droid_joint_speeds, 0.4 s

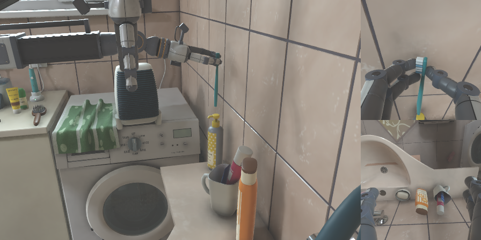R joints 5 114 219 0 -114 -95, 633 -221 436, 0 0 -100, 0 100 0, 126, tips 0 -75 146, 12 74 147, -12 74 147. L joints -2 92 191 9 -17 80, 897 125 375, 96 -8 -26, -9 -100 -1, 7, tips 0 15 145, 12 -12 146, -12 -7 146. Torso joints 700. Camera 627 -793 567, 16 91 -38, 98 -18 -3

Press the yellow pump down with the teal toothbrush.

[0.00, 0.00, 0.000, 0.00, 0.00, 0.00, 0.00, 0.000, 0.000, 0.000, 0.000, 0.000, 0.000, 0.000, 0.000, 0.000, -0.01, -0.05, 0.002, -0.02, 0.05, 0.02, 1.00, 0.000, -0.008, -0.007, 0.000, 0.007, -0.005, 0.000, 0.007, -0.005, 0.000]
